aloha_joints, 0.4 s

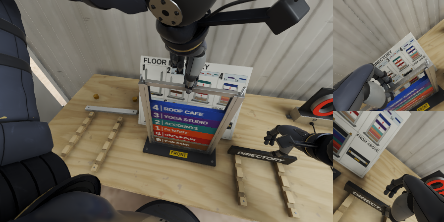R joints 93 68 -102 134 51 -64 66, 453 -215 105, 0 0 -100, 98 19 0, 24, tips 15 27 124, 24 66 125, 6 67 125, -10 40 66, -21 39 60. L joints 134 34 -91 128 97 -93 101, 383 81 332, 0 -2 -100, -99 -14 1, 6, tips 15 -34 124, 23 -56 125, 5 -55 125, -9 -35 64, -21 -40 52. Torso joints 577. Base. Head 23 50. Camera 121 30 544, 59 25 -76, 39 -92 0
[2.330, 0.599, -1.589, 2.238, 1.688, -1.622, 1.764, 0.07, 0.015, -0.034, 0.124, 0.023, -0.056, 0.125, 0.005, -0.055, 0.125, -0.009, -0.035, 0.064, -0.021, -0.040, 0.052, 1.632, 1.184, -1.783, 2.342, 0.892, -1.114, 1.145, 0.25, 0.015, 0.027, 0.124, 0.024, 0.066, 0.125, 0.006, 0.067, 0.125, -0.010, 0.040, 0.066, -0.021, 0.039, 0.060, 0.577, 0.000, 0.000, 0.000, 0.402, 0.868]

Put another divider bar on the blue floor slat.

[2.337, 0.597, -1.612, 2.251, 1.681, -1.602, 1.776, 0.00, 0.018, -0.057, 0.115, 0.021, -0.044, 0.120, 0.005, -0.045, 0.120, -0.009, -0.035, 0.064, -0.021, -0.040, 0.052, 1.635, 1.185, -1.782, 2.343, 0.897, -1.116, 1.143, 0.25, 0.015, 0.027, 0.124, 0.024, 0.066, 0.125, 0.006, 0.067, 0.125, -0.010, 0.040, 0.066, -0.021, 0.039, 0.060, 0.575, 0.000, 0.000, 0.000, 0.401, 0.868]
